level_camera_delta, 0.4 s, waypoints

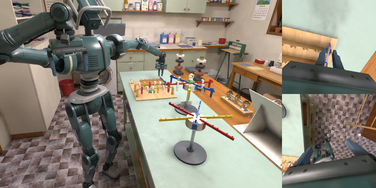R -276 221 661, 0 100 1, -83 0 -56, 110. L 218 594 1694, 0 100 -1, 98 0 21, 22. Base. Camera 1511, 1 44 90, 100 -3 0

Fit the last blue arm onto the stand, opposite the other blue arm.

R500500500 L500514501500500500500 B500500500
